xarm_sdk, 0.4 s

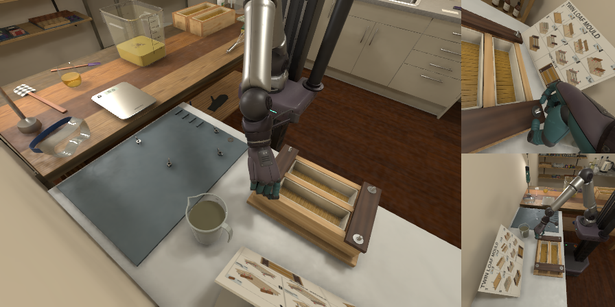R 505 246 94, 0 0 -100, 61 79 0, 21, tips 16 22 106, 17 72 107, 6 43 74, -10 41 65, -22 39 60. Base. Camera 848 344 625, -55 -35 -76, -59 81 5
arm.set_servo_cartesian([504.9, 246.1, 93.5, 179.8, 0.0, 142.3])
arm.set_gripper_position(182)
arm.move_thumb(16.4, 21.9, 106.2)
arm.move_index(16.7, 71.7, 107.4)
arm.move_middle(6.4, 43.2, 74.0)
arm.move_ring(-10.0, 40.7, 65.5)
arm.move_little(-21.7, 38.7, 59.5)
base.move(0.0, 0.0, 0.0)

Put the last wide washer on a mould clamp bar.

arm.set_servo_cartesian([498.0, 236.5, 156.1, 179.9, 0.0, 143.9])
arm.set_gripper_position(184)
arm.move_thumb(16.4, 21.6, 106.6)
arm.move_index(16.7, 71.8, 107.4)
arm.move_middle(6.4, 43.3, 73.5)
arm.move_ring(-10.1, 40.6, 65.3)
arm.move_little(-21.5, 38.8, 59.8)
